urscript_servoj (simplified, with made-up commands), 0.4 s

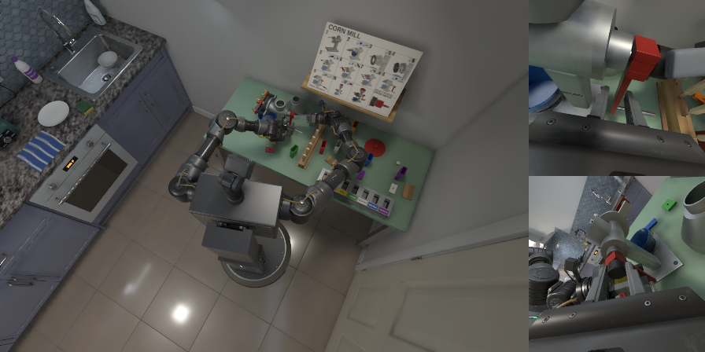R joints 79 40 -92 66 -18 55 -72, 664 -172 170, 8 97 -22, 69 -21 -70, 31. L joints 92 -12 -115 75 -44 -43 -27, 664 -135 95, 79 -25 -56, -30 -95 0, 28. Torso joints 743. Base. Camera -253 -219 1489, 37 11 -92, 19 -98 -5
right: servoj([1.3732, 0.7012, -1.6077, 1.1588, -0.3117, 0.9640, -1.2565])
right: rq_move(184)
left: servoj([1.6119, -0.2025, -1.9988, 1.3070, -0.7644, -0.7571, -0.4707])
left: rq_move(190)
set_torso([0.743])
set_base([0.000, 0.000, 0.0000])

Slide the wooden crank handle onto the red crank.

right: servoj([1.4218, 0.7857, -1.6532, 1.1932, -0.3523, 1.0115, -1.2726])
right: rq_move(163)
left: servoj([1.6755, -0.1087, -1.8690, 1.6277, -1.0678, -0.8763, -0.2182])
set_base([0.000, 0.000, -0.0003])
